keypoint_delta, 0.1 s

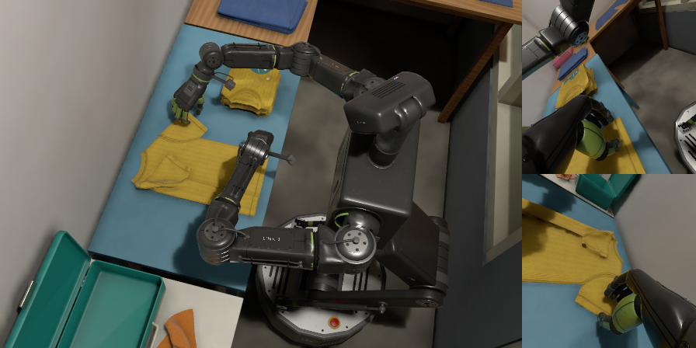R -124 1416 937, 1 100 -1, -70 0 -72, 32, tips 15 23 124, 21 70 125, 4 70 125, -12 71 122, -28 72 109. L 105 1414 799, -1 100 1, -23 0 -97, 32, tips 15 -24 124, 21 -70 126, 4 -70 125, -12 -70 121, -28 -72 109. Base. Camera 2234, 6 89 46, 100 -7 0

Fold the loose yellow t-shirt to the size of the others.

R495507497505500506498501500t500500500i500500499m500501500r500500500l500500500 L503506506500499505498499496t500500500i500500500m500500500r500499501l500500500
